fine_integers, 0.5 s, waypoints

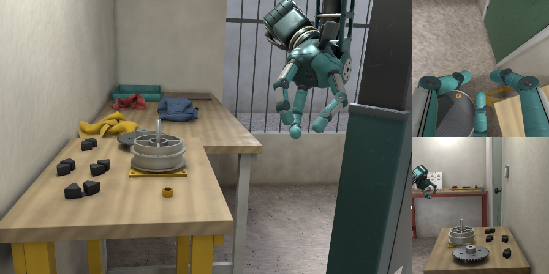R -82 295 220, -30 57 -77, 94 32 -13, 37, tips 0 -26 152, 23 13 152, -23 13 152. Base. Camera -403 776 346, 73 -63 -27, -65 -76 3
-8159,29459,22019,-14897,-19870,-3795,3655,0,-2633,15232,2308,1333,15242,-2316,1337,15244,0,0,0

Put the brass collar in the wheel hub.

-8037,29515,22019,-14897,-19855,-3775,3679,0,-2632,15236,2310,1376,15207,-2322,1383,15210,1143,-71,-630
